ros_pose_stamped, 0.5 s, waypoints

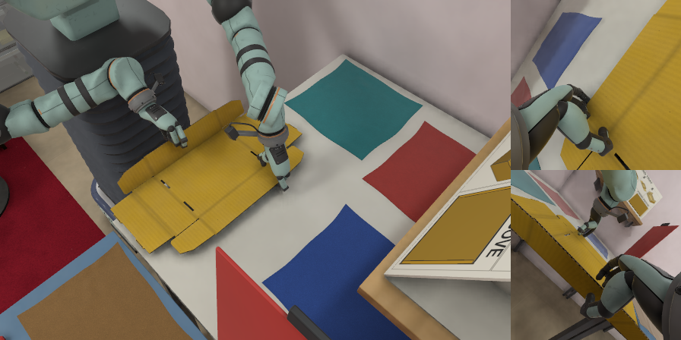R 351 -38 32, 34 0 -94, 94 -1 34, 17, tips 14 18 90, 14 60 91, 5 37 59. L 556 62 14, -34 6 -94, -93 14 35, 26, tips 13 -12 90, 13 -66 91, 5 -36 62. Base. Camera 915 -334 780, -42 41 -81, 71 71 -1
right_pose: {position: {x: 0.3513, y: -0.0376, z: 0.0322}, orientation: {x: 0.700, y: 0.693, z: 0.121, w: 0.122}}
right_gripper: {position: 0.0173}
right_thumb: {thumb_x: 0.0136, thumb_y: 0.0184, thumb_z: 0.0903}
right_index: {index_x: 0.0139, index_y: 0.0597, index_z: 0.0912}
right_middle: {middle_x: 0.0053, middle_y: 0.0371, middle_z: 0.0591}
left_pose: {position: {x: 0.5565, y: 0.0624, z: 0.0141}, orientation: {x: 0.641, y: -0.747, z: -0.136, w: 0.112}}
left_gripper: {position: 0.0265}
left_thumb: {thumb_x: 0.0132, thumb_y: -0.0119, thumb_z: 0.0903}
left_index: {index_x: 0.0132, index_y: -0.0657, index_z: 0.0913}
left_middle: {middle_x: 0.0053, middle_y: -0.0363, middle_z: 0.0621}
base: {forward: 0.0000, left: 0.0000, turn_left: 0.000}

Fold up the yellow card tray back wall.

right_pose: {position: {x: 0.3503, y: -0.0382, z: 0.0417}, orientation: {x: 0.697, y: 0.699, z: 0.112, w: 0.112}}
right_gripper: {position: 0.0210}
right_thumb: {thumb_x: 0.0138, thumb_y: 0.0157, thumb_z: 0.0903}
right_index: {index_x: 0.0139, index_y: 0.0631, index_z: 0.0912}
right_middle: {middle_x: 0.0053, middle_y: 0.0367, middle_z: 0.0623}
left_pose: {position: {x: 0.5567, y: 0.0623, z: 0.0152}, orientation: {x: 0.641, y: -0.747, z: -0.136, w: 0.112}}
left_gripper: {position: 0.0268}
left_thumb: {thumb_x: 0.0131, thumb_y: -0.0119, thumb_z: 0.0902}
left_index: {index_x: 0.0132, index_y: -0.0658, index_z: 0.0901}
left_middle: {middle_x: 0.0052, middle_y: -0.0365, middle_z: 0.0616}
